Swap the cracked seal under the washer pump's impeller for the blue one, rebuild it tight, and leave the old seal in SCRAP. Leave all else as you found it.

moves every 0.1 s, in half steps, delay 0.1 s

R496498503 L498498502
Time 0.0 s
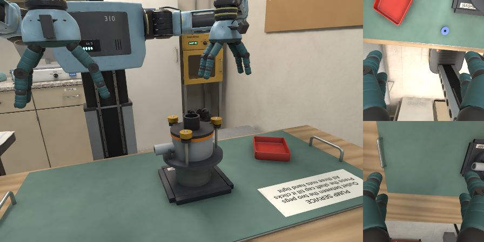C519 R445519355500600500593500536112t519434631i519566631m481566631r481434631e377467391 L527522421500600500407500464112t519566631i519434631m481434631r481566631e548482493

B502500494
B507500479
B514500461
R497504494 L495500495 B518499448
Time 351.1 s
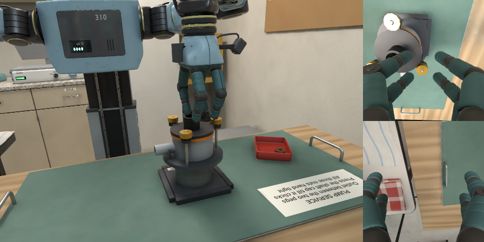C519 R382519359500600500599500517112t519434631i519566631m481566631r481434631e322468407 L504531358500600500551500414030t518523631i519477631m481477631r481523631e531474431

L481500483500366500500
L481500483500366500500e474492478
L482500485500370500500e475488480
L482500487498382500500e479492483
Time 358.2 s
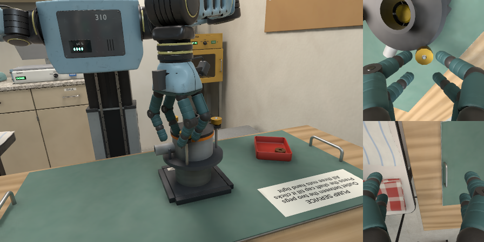C519 R382519359500600500599500517112t519434631i519566631m481566631r481434631e322468407 L494541354500600501574501433030t519523631i519477631m481477631r481523631e525478424

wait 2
L501482504
L499462506500504500500
L495446523500522500500
L488444544500546500500e519472521
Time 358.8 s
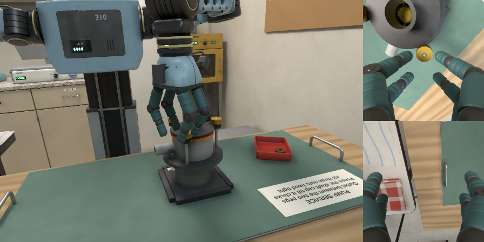C519 R382519359500600500599500517112t519434631i519566631m481566631r481434631e322468407 L494536355500600501572501431030t519523631i519477631m481477631r481523631e526476425

L478460572500576500500
L473480593500598500500
L471494601500608500500
L473500601500608500500
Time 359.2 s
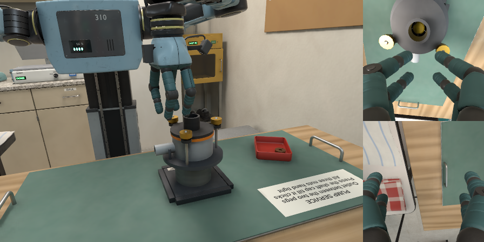C519 R382519359500600500599500517112t519434631i519566631m481566631r481434631e322468407 L490531369500600500528500404030t519523631i519477631m481477631r481523631e533473433

L475504589502596500500
L479512574502580500500
L485524549502552500500
L492530526
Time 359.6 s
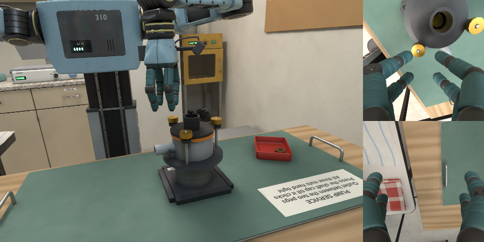C519 R382519359500600500599500517112t519434631i519566631m481566631r481434631e322468406 L486533382500600499478500402030t519523631i519477631m481477631r481523631e538475439

L497524509
L501512504
hold
hold
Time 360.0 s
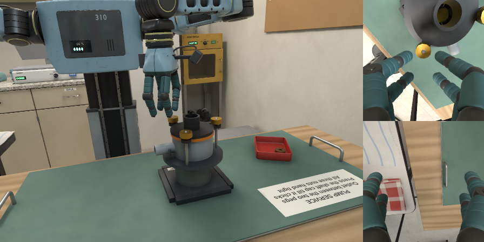C519 R382519359500600500599500517112t519434631i519566631m481566631r481434631e322468406 L486536383500600500475500403030t519523631i519477631m481477631r481523631e538476439

hold
L500510502500502500500
L500520502e497500496
L500524502
L500520502
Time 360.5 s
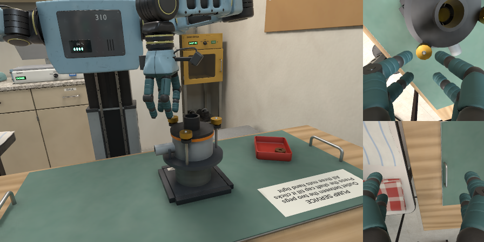C519 R382519359500600500599500517112t519434631i519566631m481566631r481434631e322468406 L486538383500600500474500403030t519523631i519477631m481477631r481523631e538476439

L501514504
L501510504
hold
hold
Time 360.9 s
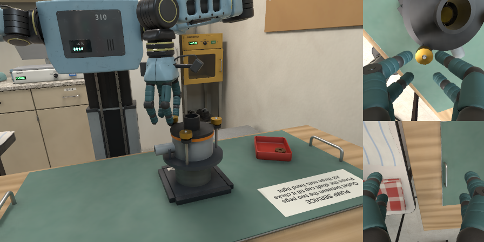C519 R382519359500600500599500517112t519434631i519566631m481566631r481434631e322468406 L486541383500600500474500403030t519523631i519477631m481477631r481523631e538477439

hold
Lt500496500i500505500m500506500r500495500
hold
L498498502t500496500i500505500m500506500r500495500
Lt500501500i500505500m500506500r500495500
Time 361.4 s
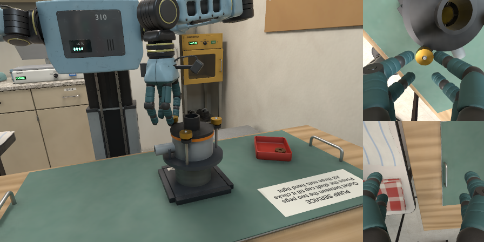C519 R382519359500600500599500517112t519434631i519566631m481566631r481434631e322468406 L486541383500600500474500403023t519520631i519481631m481481631r481519631e538477439

Lt500501500i500505500m500506500r500495500
Li500499500m500506500r500495500
Li500499500m500506500r500495500
Lm500506500r500495500
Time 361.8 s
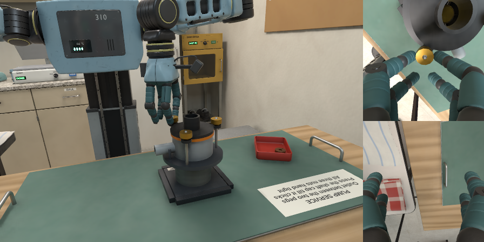C519 R383519359500600500599500517112t519434631i519566631m481566631r481434631e322468406 L486541383500600500474500403023t519521631i519482632m481488631r481514631e538477439

Lm500506500r500495500
Lm500506500r500495500
Lr500495500
Lt500499500i500502499m500502499r500499500
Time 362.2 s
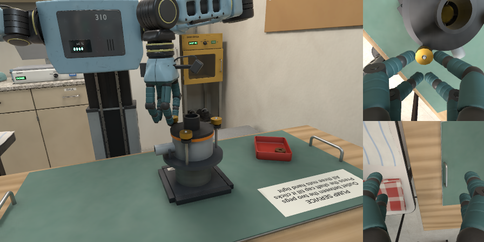C519 R382519359500600500599500517112t519434631i519566631m481566631r481434631e322468406 L486541383500600500474500403024t519521631i519481632m481494632r481508631e538477439

Lt500485495i500523491m500521488r500480489
Lt500473487i500540475m500537470r500464472
Lt500466479i500548461m500544455r500456457
Lt500467480m500543456r500457458
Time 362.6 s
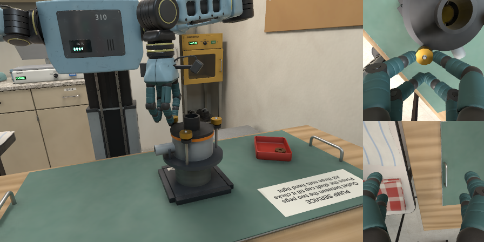C519 R382519359500600500599500517112t519434631i519566631m481566631r481434631e322468406 L486541383500600500474500403017t519518630i519484631m481497630r481506630e538477439

L500498502
Lm500542457
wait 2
L501498504500508500500
L501498506500522500500
